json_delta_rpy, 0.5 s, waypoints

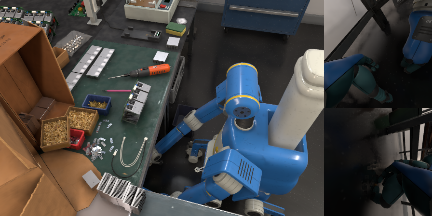R 590 41 0, 54 -9 -84, 17 99 0, 5, tips 17 32 106, 18 61 107, 7 43 74. L 641 133 56, 0 0 -100, -77 64 0, 85, tips 15 3 124, 21 -97 126, 4 -97 126. Base. Camera 208 716 1580, 17 -62 -77, -97 -24 -2

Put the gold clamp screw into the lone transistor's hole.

{"right": {"position": {"x": -3.3, "y": -0.9, "z": -0.9}, "rotation": {"roll": -0.1, "pitch": 0.1, "yaw": 0.0}, "grip": 0.06, "thumb": {"thumb_x": 0.3, "thumb_y": 0.4, "thumb_z": 0.5}, "index": {"index_x": -1.0, "index_y": 2.0, "index_z": 1.9}, "middle": {"middle_x": 0.0, "middle_y": 0.1, "middle_z": 0.2}}, "left": {"position": {"x": 0.0, "y": 0.0, "z": -0.3}, "thumb": {"thumb_x": -0.1, "thumb_y": 0.6, "thumb_z": 0.0}, "middle": {"middle_x": 0.0, "middle_y": 0.2, "middle_z": 0.0}}}
